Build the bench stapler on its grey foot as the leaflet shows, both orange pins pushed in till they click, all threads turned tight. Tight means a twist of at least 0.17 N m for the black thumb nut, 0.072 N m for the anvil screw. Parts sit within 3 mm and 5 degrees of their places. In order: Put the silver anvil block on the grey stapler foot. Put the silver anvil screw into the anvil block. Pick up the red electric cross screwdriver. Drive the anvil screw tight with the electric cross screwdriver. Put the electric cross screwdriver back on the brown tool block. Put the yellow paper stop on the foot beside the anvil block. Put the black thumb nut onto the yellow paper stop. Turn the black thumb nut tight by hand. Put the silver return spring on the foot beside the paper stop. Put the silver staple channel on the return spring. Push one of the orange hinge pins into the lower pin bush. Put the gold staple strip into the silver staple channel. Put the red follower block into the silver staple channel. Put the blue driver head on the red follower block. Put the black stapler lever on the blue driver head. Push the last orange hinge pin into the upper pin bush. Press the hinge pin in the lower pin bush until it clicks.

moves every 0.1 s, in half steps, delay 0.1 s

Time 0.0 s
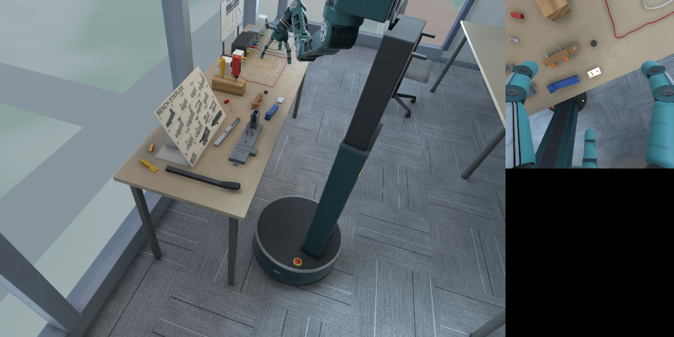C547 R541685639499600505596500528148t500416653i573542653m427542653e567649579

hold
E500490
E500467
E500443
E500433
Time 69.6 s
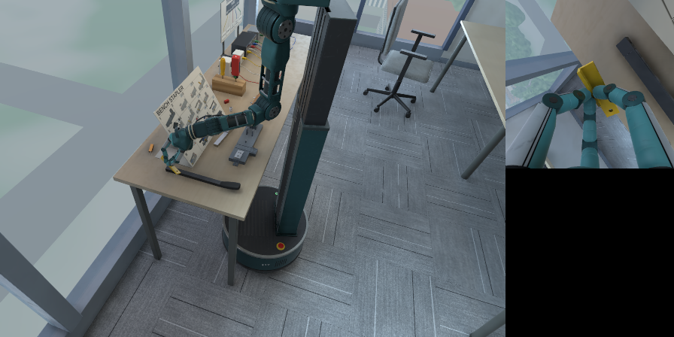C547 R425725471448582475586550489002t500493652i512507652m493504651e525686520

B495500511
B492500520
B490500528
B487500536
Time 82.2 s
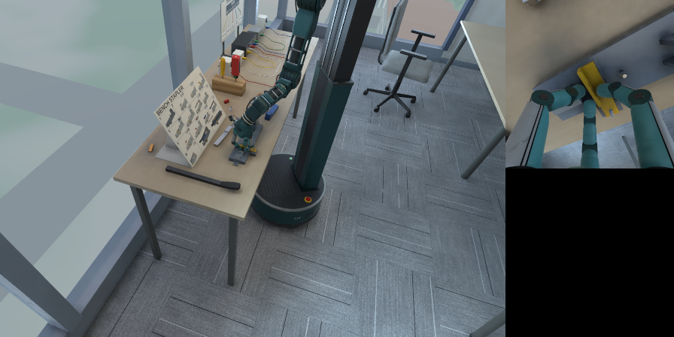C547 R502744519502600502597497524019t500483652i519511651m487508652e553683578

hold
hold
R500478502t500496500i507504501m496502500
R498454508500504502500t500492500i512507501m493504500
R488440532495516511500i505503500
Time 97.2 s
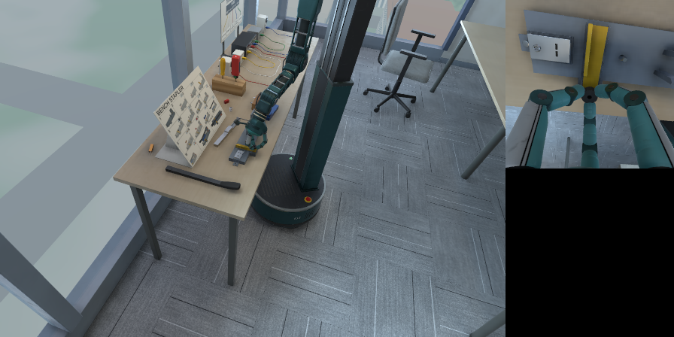C547 R515741519500600500565500576017t500483652i515508652m485508652e559666588

R500508500i492493496m506492496
R500512500i492493496m506492496
Ri492493496m506492496
Rt500508496i492493495m506493496
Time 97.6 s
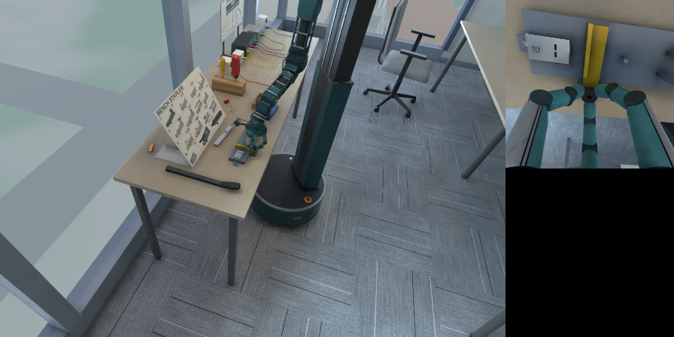C547 R515743519500600500565500576018t500483652i515509653m486508652e559666587

Ri492493495m506493496
Ri493493495m506493496
R502502500500510500500t500510496i491491495m508491495
R502500500500538498500t500510495i490491494m509491494
R500500500500564498500i490491494m509491494
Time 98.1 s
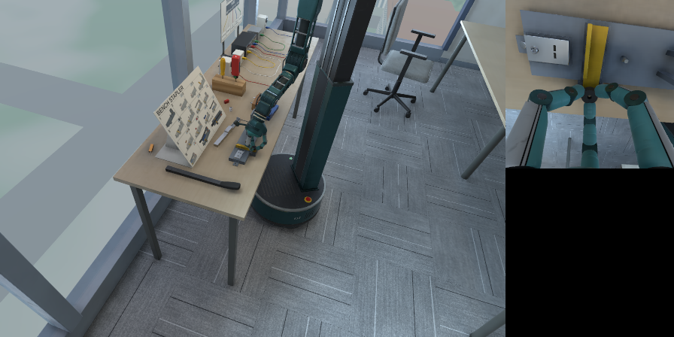C547 R515743519500600500568500574017t500483652i515508652m486508652e559666587

R500500500502578500500i490491494m509491494
R500498500502592500500t500509496i490491494m509491495
R500500500502604500500i490491495m508491495
R500500500500610502500i491491495m509491495
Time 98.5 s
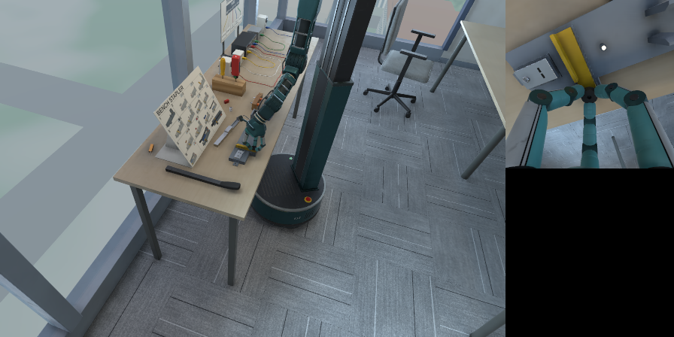C547 R515743519501600500597499525017t500483652i514508652m486508652e557665581

R500500500500612502500t500510496i491491495m509491495
R500500500502614500500i491491494m509490494
R500500500502614499500i491491494m509490494
R500500500500614498500i491491494m509490494
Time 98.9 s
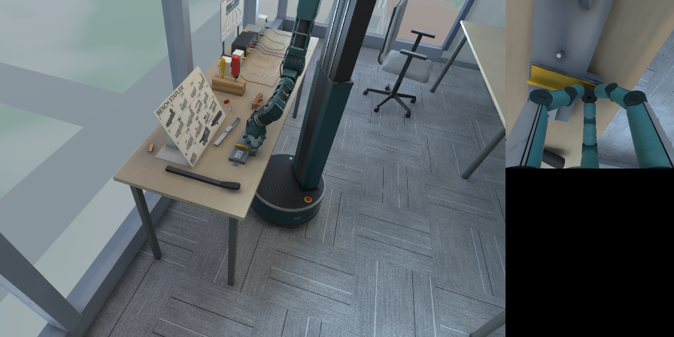C547 R514743519500600499583500444017t500483652i514508652m485508652e552661567

R500500500500614498500i491491494m509490494
R500500500500614498500i491491495m509490495
R500500502502612500500i491491495m509490495
R500500502502612500500i491491495m509490495
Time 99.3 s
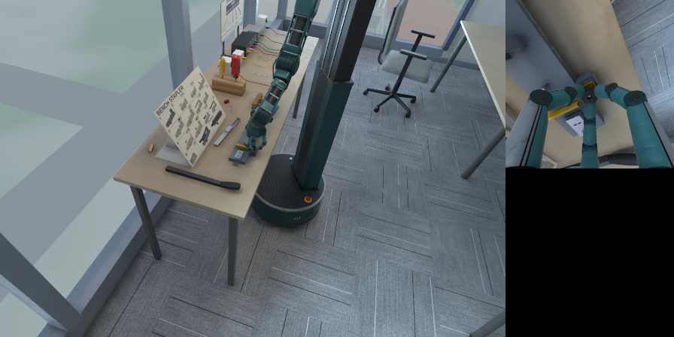C547 R514743519500600499511499401017t500483652i514508652m485508652e542653553

R502500500500612498500t500510495i491491494m509490494
R502500500499612498500i491491494m509490494
R500500500499612498500i491491494m509490494
R500500500500612500500t500509496i491491495m509490494
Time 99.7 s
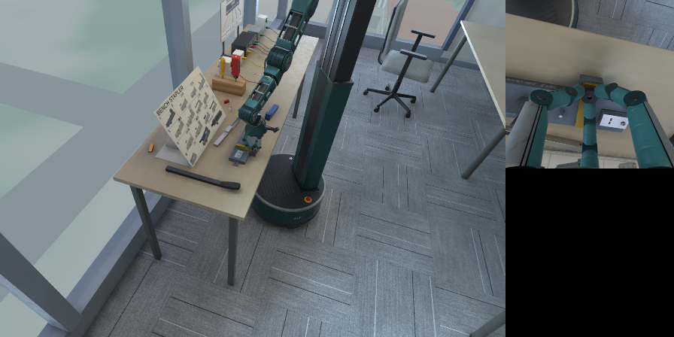C547 R514743519500600500432500427017t500483652i514508652m485509652e534648551

R502500500500612500500i491491494m509490494
R502500500498612500500i491491494m509490494
R500500500498612500500t500510495i491491494m509490494
R500500500500612500500i491491494m509490494
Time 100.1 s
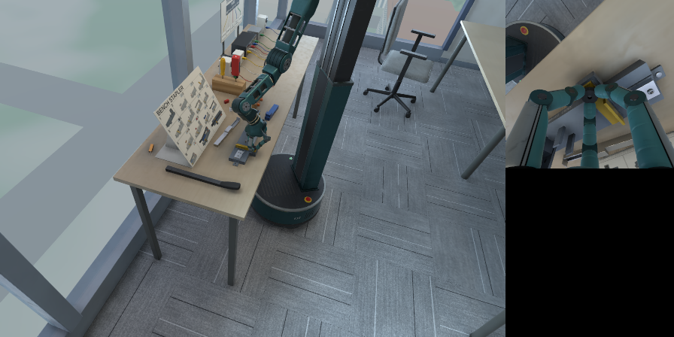C547 R514743519500600501400500504017t500483652i515508652m485508652e536656564

R502500500500614500500i491491494m509490494
R502500500498614501500t500509496i491491495m509490495
R500500500500612502500i490491495m509490495
R500500500500610502500t500510495i490491494m509490494
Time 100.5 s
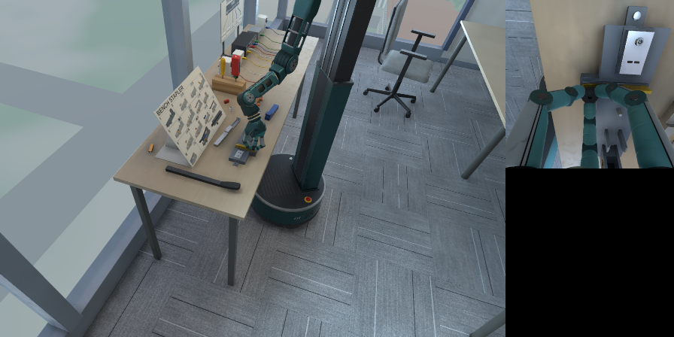C547 R514743519500600501438500578017t500483652i515509652m485508652e547663578

R500500500500606502500i490491494m509490494
R500500500500592502500t500509496i491491495m509490494
R500500500500580502500i491491494m509490494
R500500500500572502500t500510495i491491494m509490494
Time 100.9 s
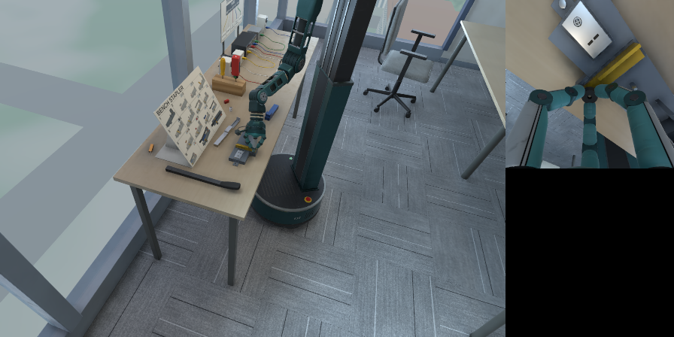C547 R514743519500600501511499599017t500483652i515508652m486508652e556666586

R500500500498544500500i491491494m509490494
R500500500498514500500i491491494m509490494
Ri490491494m509490494
Rt500509496i491491495m509490494
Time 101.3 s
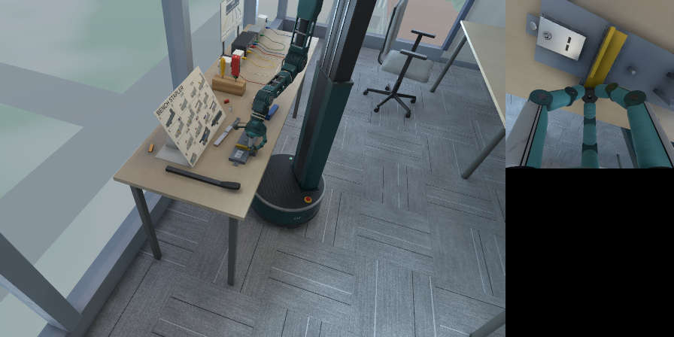C547 R514743519501600500544500590017t500483652i515508652m485508652e558666587

Rt500507497i493493496m507492496
Rt500502499i498498499m502497499
Rt500499500i501500500m499500500
Rt500499500m499501500
Rt500498500i501501500m498501500
Rt500498500i502501500m498501500
Rt500498500
Rt500499500i502501500m498501500
Rt500499500i502501500
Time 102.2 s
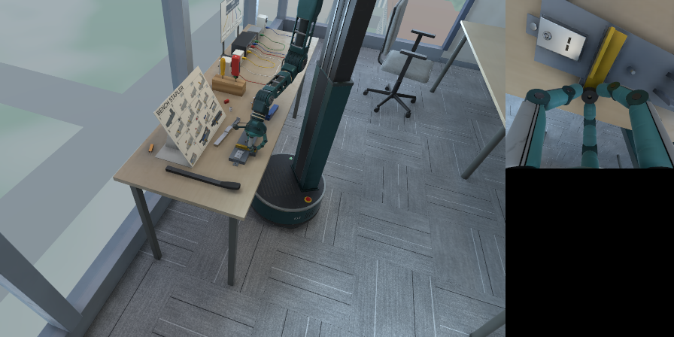C547 R514743519500600500543500590025t500479652i518510653m482510653e558666587

hold
R500500500500496500500
R500498500502470500500t500499501
R500498502502440500500
R500498500500424500500
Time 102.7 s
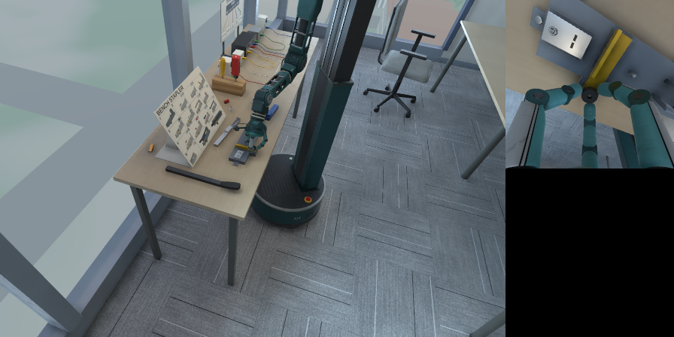C547 R514743519500600501528499596027t500478652i519511653m481511653e558666587

R500496500498410500500
R498496500498398500500
R498496500500392500500
R498498500500388500500
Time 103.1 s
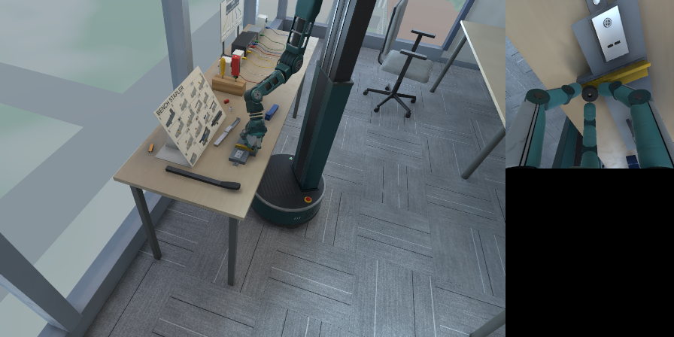C547 R515742519499600500459500591027t500478653i519511653m481511653e552665583

R498500500500386498500
R498500500502386499500
R500500500502386500500
R500500500502388500500
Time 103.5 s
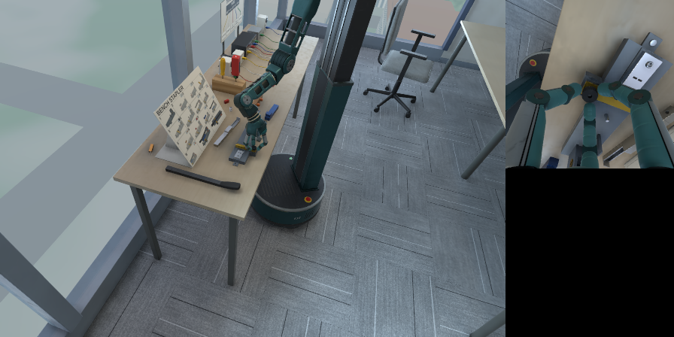C547 R514742519499600499404500528027t500478653i519511653m481511653e541660571

R500500500502388500500
R500498500502386500500
R500498502504386501500
R500500502504386501500
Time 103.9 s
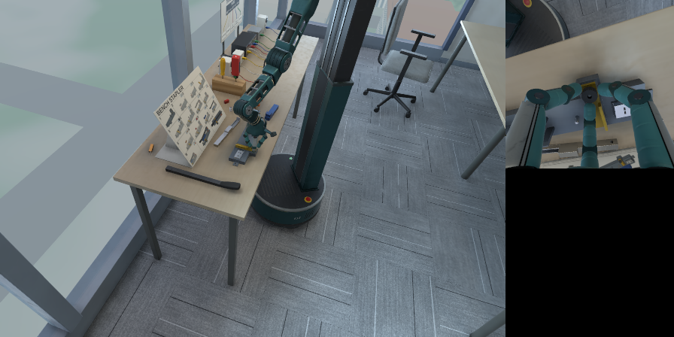C547 R515742519500600499416499446027t500478653i519511653m481511653e534652558

R500500500502386500500
R500498498500386500500
R500500500500386502500
R500500500500386502500
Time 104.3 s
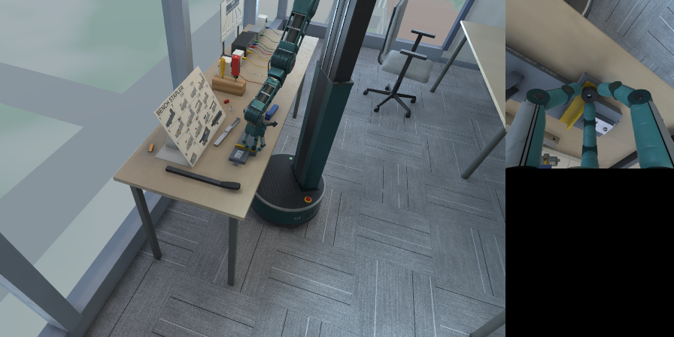C547 R514742519501600499486500401027t500478653i519511653m481511653e538650551

R500500500500386502500
R500500500500388502500
R501500502500388502500
R502502500500386502500
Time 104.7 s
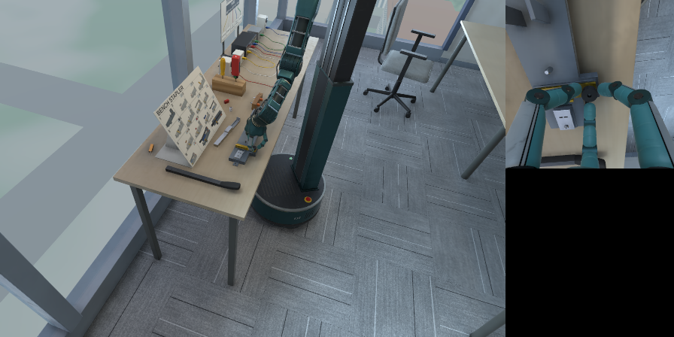C547 R514742519501600500566499425027t500478653i519511653m481511653e548658560

R500502500500386502500
R500500500498388500500
R500502502498388500500
R502504500498392501500
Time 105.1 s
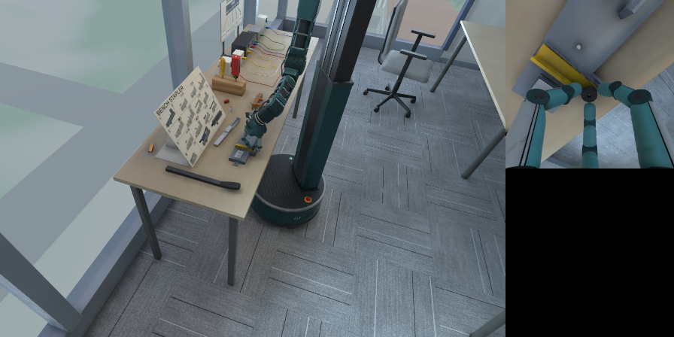C547 R514742519501600501600499502027t500478653i519511653m481511653e556664575

R500504500496404501500
R500504500496416499500
R500502500498426500500
R498502500498450500500
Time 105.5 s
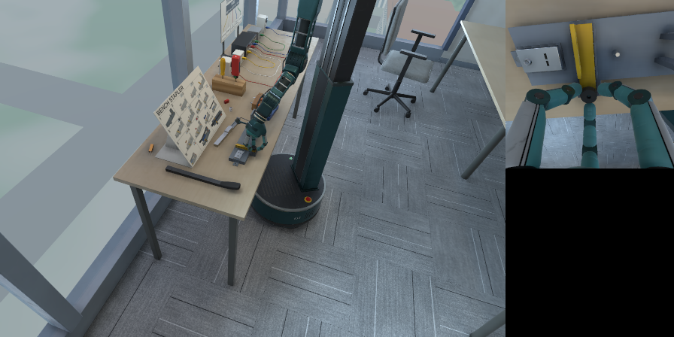C547 R515743519500600501575499566027t500478653i519511653m481511653e558666585

R498500500
hold
hold
Rt500503500i498499500m502499500
Rt500506500i495497500m505497500
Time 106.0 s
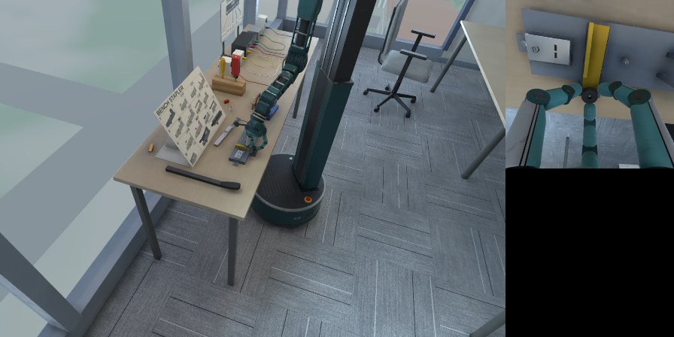C547 R514743519500600500564500576027t500478653i519511653m481511653e559666587

hold
Rt500501500i495497500m505497500
Rt500503499i498499499m502499499
Rt500507497i494496497m506496497
Rt500511495i489494494m511494494
Rt500512494i487492492m513492492
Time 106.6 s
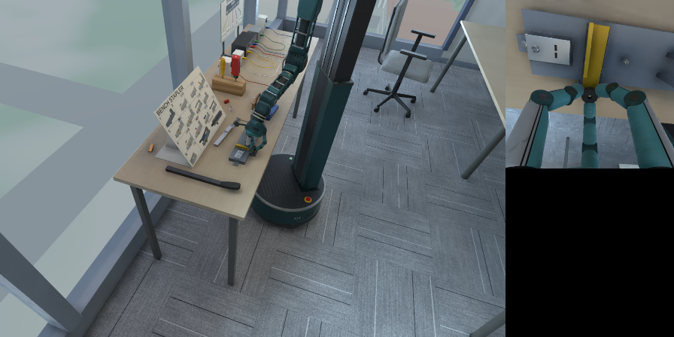C547 R514743519500600500565500576019t500482653i515509653m485509653e559666587

R502500500500502500500
R501500502500526500500m512493493
R501500502500556500500i488493493
R502500500500572500500
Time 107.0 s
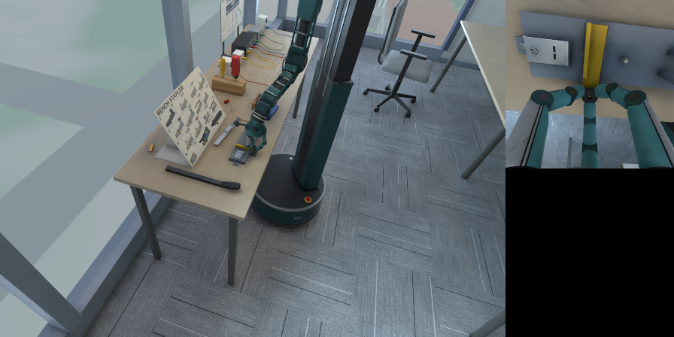C547 R514743519500600500570500571017t500483653i515508652m486508652e559666587

R502500500502586500500
R502500500502602500500
R502500500500610500500
R502500500500614500500
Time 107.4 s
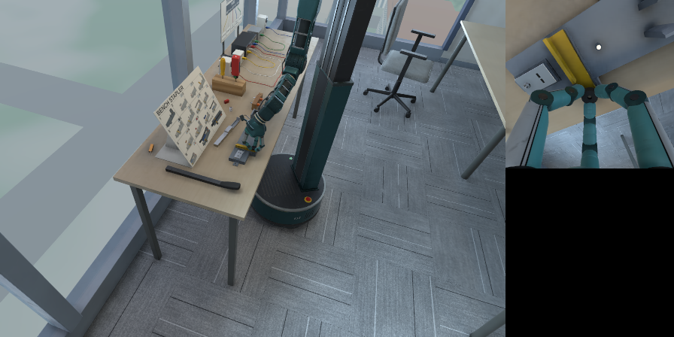C547 R514743519500600500599500515017t500483652i514508652m486508652e557665580

R500500500502614500500
R500500500502614500500
R500500500502614499500
R500500500502616499500
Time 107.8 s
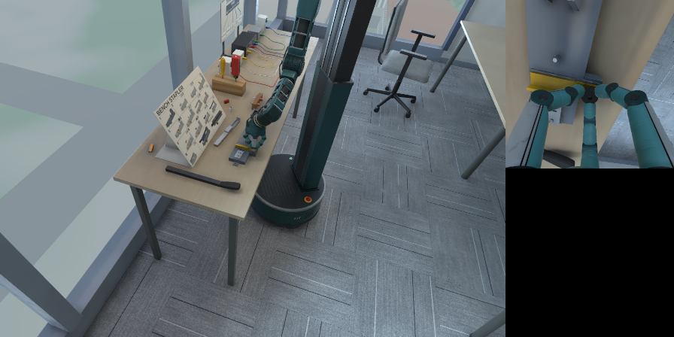C547 R514743519500600499576500436017t500483652i515508652m486508652e551660565

R500498500502616499500
R500498500500614498500
R500500500500614498500
R500498500500614498500
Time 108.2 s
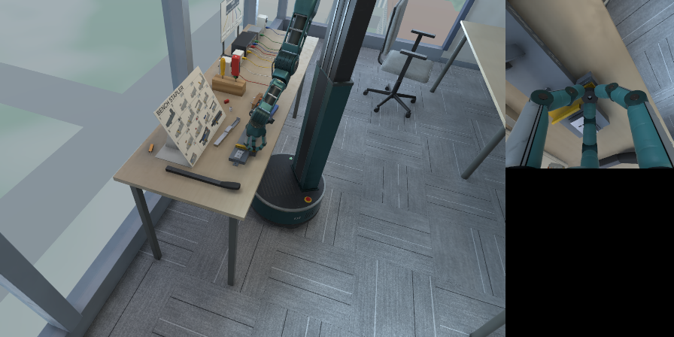C547 R514743519499600500500500400017t500483652i515508652m486508652e541651552

R500498500500614498500
R500500500500614498500
R500500500498614500500
R500498500498614500500
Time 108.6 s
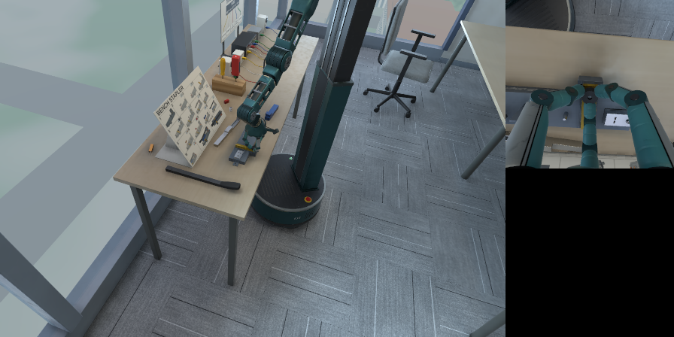C547 R514743519500600501424500435017t500483652i514508652m486508652e533648552

R500500500498612500500
R500500500500612500500
R500500500500612500500
R500500500498612500500
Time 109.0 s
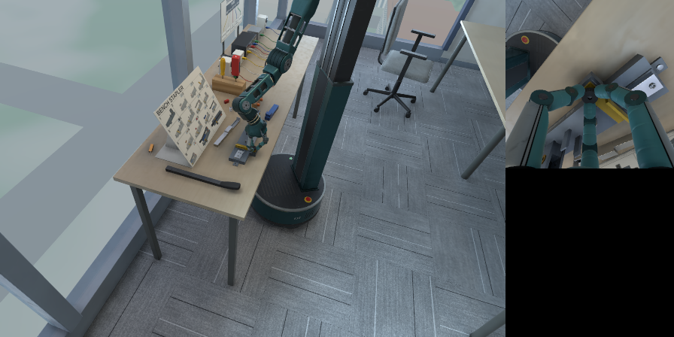C547 R514743519500600501401499516017t500483652i515508652m486508652e537657566

R500500502498614501500
R500500502500614502500
R501500502500612500500
R501500502500608500500
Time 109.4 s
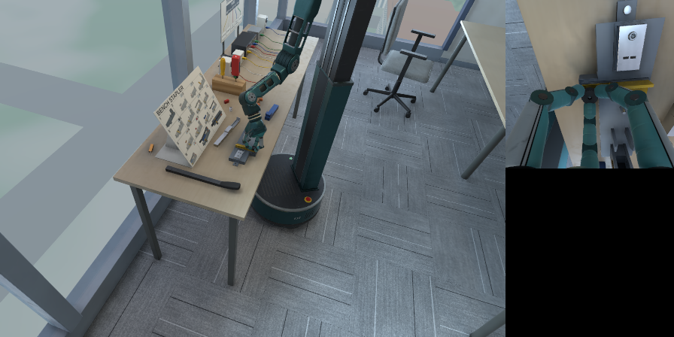C547 R514743519500600501448499585017t500483652i515508652m486508652e548664579

R501500502500598502500
R501500502500586502500
R501500502501576502500
R502500500501554502500
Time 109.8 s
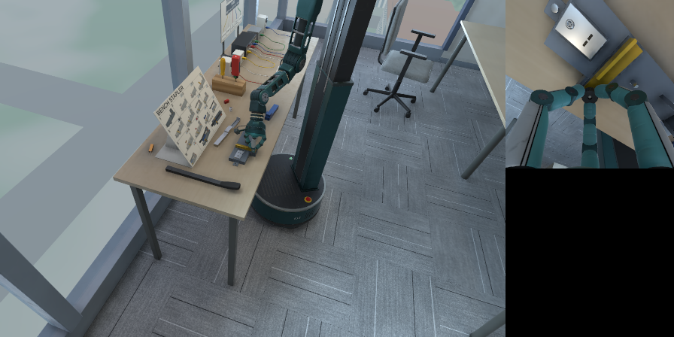C547 R514743519501600500520500598017t500483652i515508652m486508652e557666586

R502500500500524502500
hold
hold
Rt500507497i492495496m509494496
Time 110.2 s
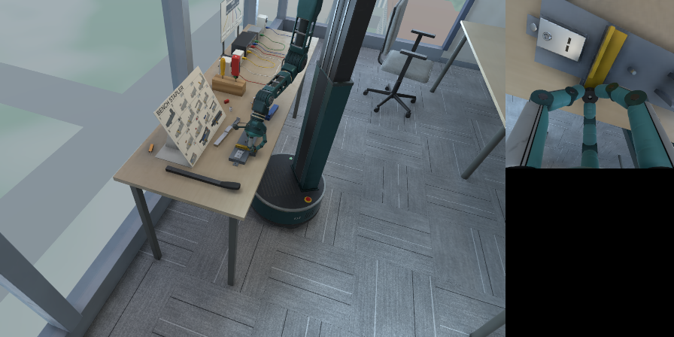C547 R514743519500600499544501590017t500483652i515509652m486508652e558666587

R500500502502500500500t500502499i497498499m503498499
Rt500499500i501500500m499500500
Rt500499500i501501500m499501500
R500500500t500498500i502501500m498501500
Rt500498500i502501500m498501500
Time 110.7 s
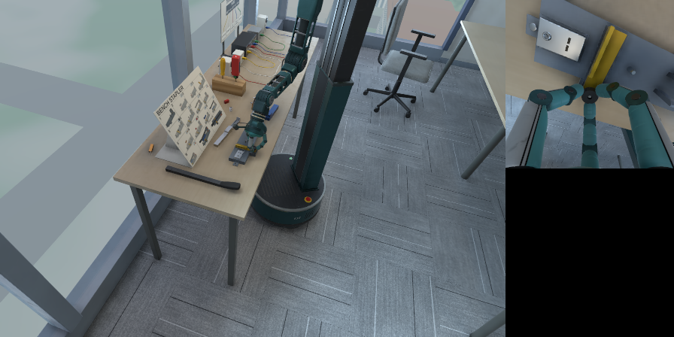C547 R514743519500600500544500590021t500481653i517510652m484509653e558666587

Rt500497500i502501500m498501500
Rm498501500
Rm498501500
hold
R500500502500492500500i501501500
R500498502500466500500
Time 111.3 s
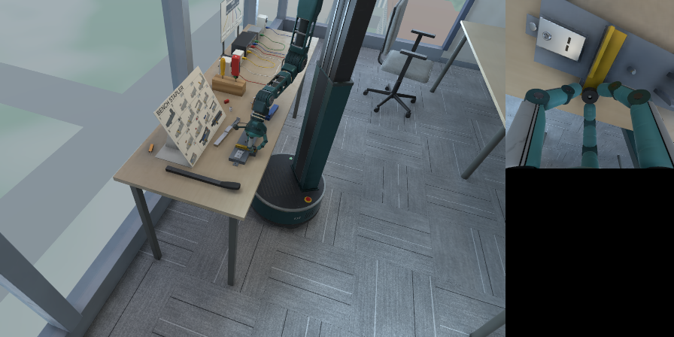C547 R514743519500600500543500590027t500478653i518511652m481511653e558666587

R500498500500438500500
R500496500500422500500
R500496500500410500500
R498496500500398500500
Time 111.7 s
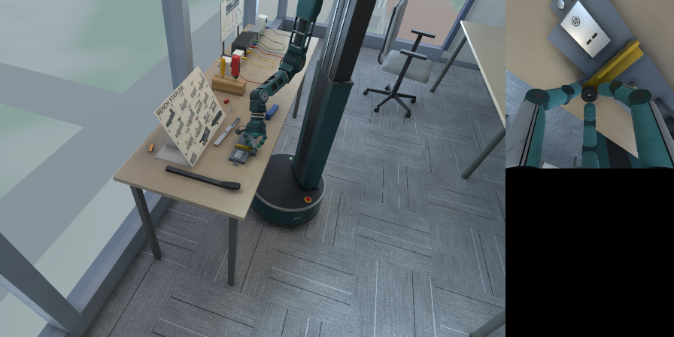C547 R515743520500600501496499600028t500478653i519511652m481511653e556666586

R499498498500390500500
R499500498500386498500
R498500500500386498500
R498500501502388499500
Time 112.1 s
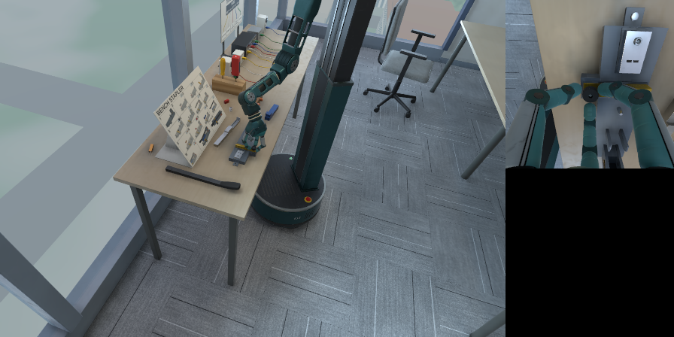C547 R514742519499600499424500565028t500478653i519511652m481511653e546663577

R498500500502386500500
R500498500502386500500
R500498500502386500500
R500500500502386500500
